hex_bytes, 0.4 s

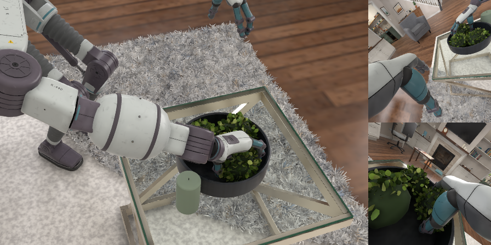R 177 1048 839, 18 98 11, 86 -21 47, 101, tips 21 -1 154, 31 120 154, 6 121 154. L 168 897 1317, 0 100 0, -72 0 69, 119, tips 22 14 152, 30 -130 154, 6 -130 154. Camera 1692, 2 72 69, 100 -2 0

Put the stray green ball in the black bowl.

7F47AA57882C7D38BB0537FF78B7F27FF83780080083F8007FF800800800800800000800800800800800800800800800
